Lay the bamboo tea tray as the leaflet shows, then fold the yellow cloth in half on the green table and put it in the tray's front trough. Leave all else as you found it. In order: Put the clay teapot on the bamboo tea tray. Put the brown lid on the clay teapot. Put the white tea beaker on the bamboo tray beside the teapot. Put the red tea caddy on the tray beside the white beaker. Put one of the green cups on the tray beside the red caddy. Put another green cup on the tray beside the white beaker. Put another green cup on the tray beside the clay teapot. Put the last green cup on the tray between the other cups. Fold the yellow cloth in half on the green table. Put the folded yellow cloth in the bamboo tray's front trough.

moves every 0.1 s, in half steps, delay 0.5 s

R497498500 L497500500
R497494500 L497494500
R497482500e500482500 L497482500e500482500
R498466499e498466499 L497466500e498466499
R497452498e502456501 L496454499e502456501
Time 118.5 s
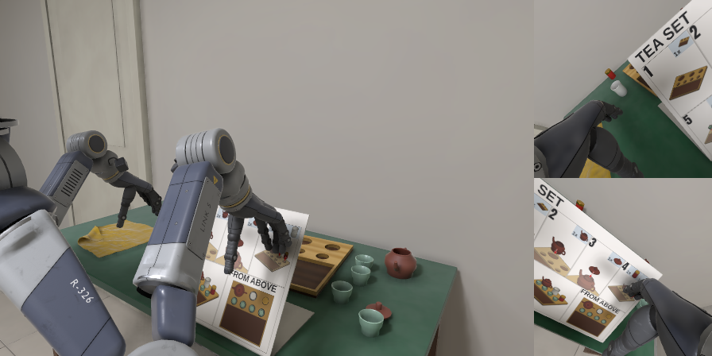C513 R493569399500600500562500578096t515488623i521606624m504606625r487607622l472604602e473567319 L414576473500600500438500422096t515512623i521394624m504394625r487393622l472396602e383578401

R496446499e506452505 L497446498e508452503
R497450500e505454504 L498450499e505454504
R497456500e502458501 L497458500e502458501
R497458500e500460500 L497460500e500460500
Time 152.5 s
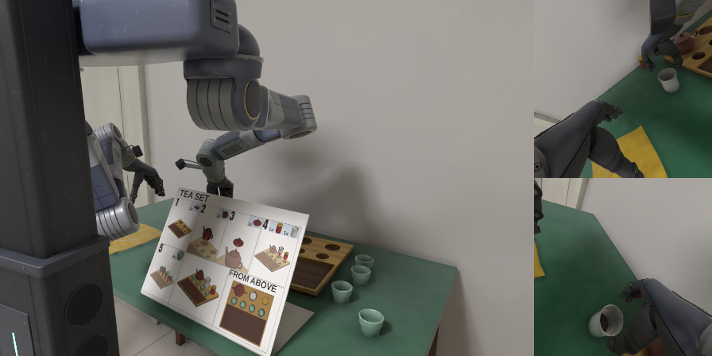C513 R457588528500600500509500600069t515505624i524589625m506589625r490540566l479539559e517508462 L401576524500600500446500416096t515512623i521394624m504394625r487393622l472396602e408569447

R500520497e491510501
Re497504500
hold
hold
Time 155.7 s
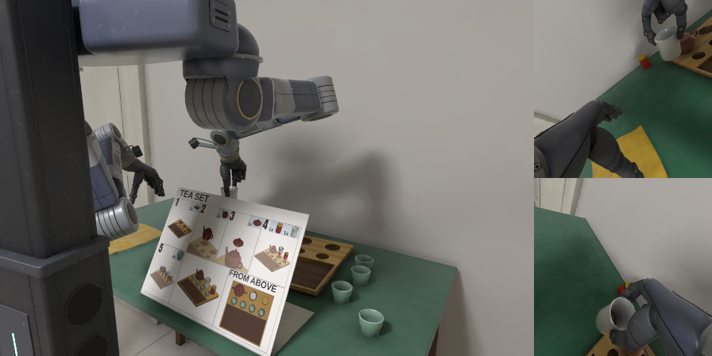C513 R471571525500600500508500600048t515516624i524578626m506578625r490541557l479541552e531497454 L401576524500600500446500416096t515512623i521394624m504394625r487393622l472396602e408568446

R606500480e533490437
R604508480e526496444
R592532481e518512457
R573558485
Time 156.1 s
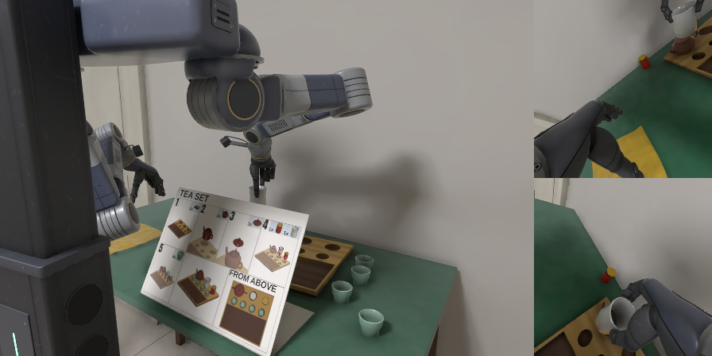C513 R498570520500600500508500600048t515516624i524578626m506578625r490542556l478541551e547493435 L401576524500600500446500416096t515512623i521394624m504394625r487393622l472396602e408569446

R542576490
R516578496
R503564498e494542509
R499542498e494524509
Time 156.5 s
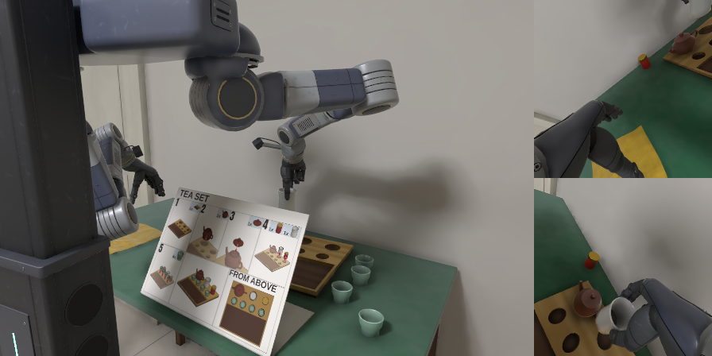C513 R519571517500600500508500600048t515516624i524578626m506578625r490542556l478541551e552492425 L401576524500600500446500416096t515512623i521394624m504394625r487393622l472396602e408568446

R496518498
R496504498
hold
hold
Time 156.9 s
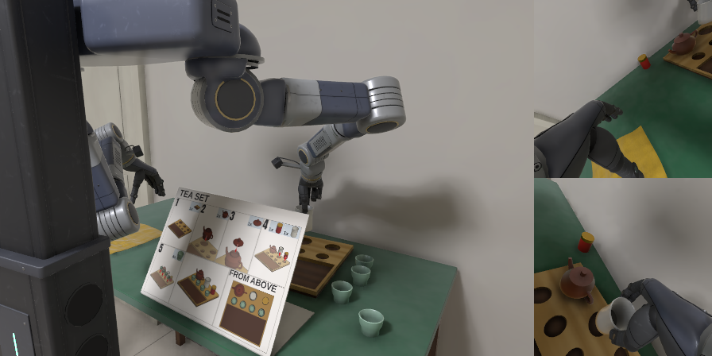C513 R530589514499600500508500600048t515516624i524578626m506578625r490542556l478541551e553504422 L401576524500600500446500416096t515512623i521394624m504394625r487393622l472396602e408569446

hold
hold
R497496500
hold
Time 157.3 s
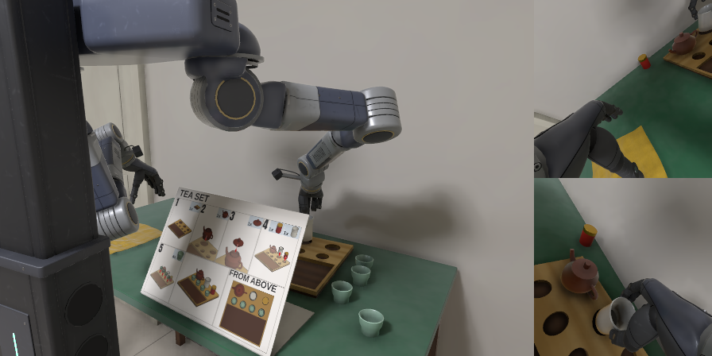C513 R530593514500600500508500600048t515516624i524578626m506578625r490542556l478541551e553505422 L401576524500600500446500416096t515512623i521394624m504394625r487393622l472396602e408568446

R496498498
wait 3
R499502498
R499506498
R499510498
